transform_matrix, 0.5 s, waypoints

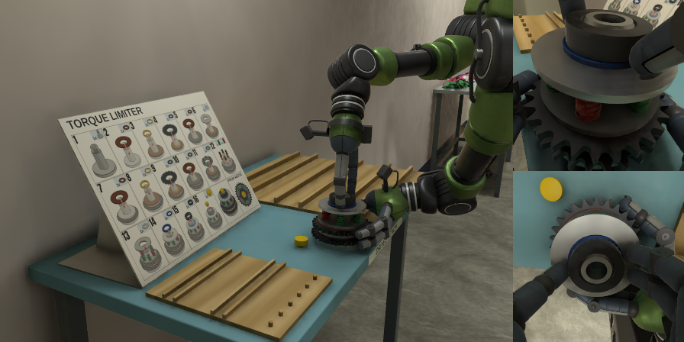R 315 234 96, 0 -2 -100, 20 -98 2, 51, tips 0 -35 145, 12 33 147, -12 33 147. L 313 232 29, 53 81 -26, 84 -55 0, 101, tips 0 58 146, 12 -61 146, -12 -59 147. Base. Camera 46 1079 392, 46 -85 -28, -88 -47 0
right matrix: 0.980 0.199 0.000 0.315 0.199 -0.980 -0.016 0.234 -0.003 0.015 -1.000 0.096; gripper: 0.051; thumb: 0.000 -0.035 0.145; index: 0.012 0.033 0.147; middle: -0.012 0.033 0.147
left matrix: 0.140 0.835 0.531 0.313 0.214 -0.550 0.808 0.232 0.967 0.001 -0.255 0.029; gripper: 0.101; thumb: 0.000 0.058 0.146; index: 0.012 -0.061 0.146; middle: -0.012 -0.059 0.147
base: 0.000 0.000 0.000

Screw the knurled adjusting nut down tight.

right matrix: 0.207 0.978 -0.001 0.315 0.978 -0.207 -0.005 0.234 -0.005 0.000 -1.000 0.097; index: 0.012 0.034 0.147
left matrix: 0.141 0.835 0.531 0.314 0.214 -0.550 0.808 0.232 0.967 -0.001 -0.256 0.029; gripper: 0.086; thumb: 0.000 0.043 0.147; index: 0.012 -0.047 0.148; middle: -0.012 -0.046 0.148
